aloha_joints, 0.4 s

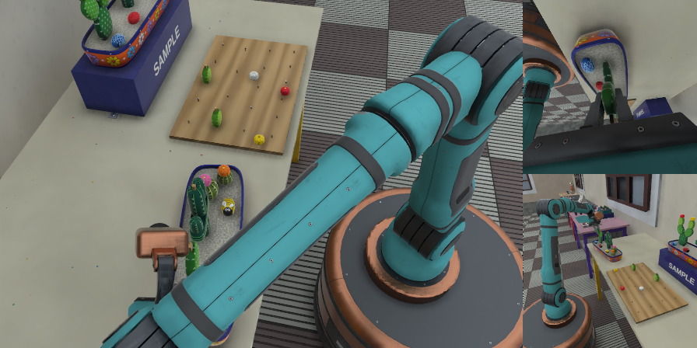R joints -49 12 95 -28 99 133, 544 405 916, 10 -61 -79, 99 16 0, 20. Camera 375 655 1583, 11 -61 -78, -98 -18 0
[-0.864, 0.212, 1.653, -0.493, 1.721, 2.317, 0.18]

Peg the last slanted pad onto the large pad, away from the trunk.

[-0.853, 0.206, 1.678, -0.490, 1.695, 2.318, 0.00]
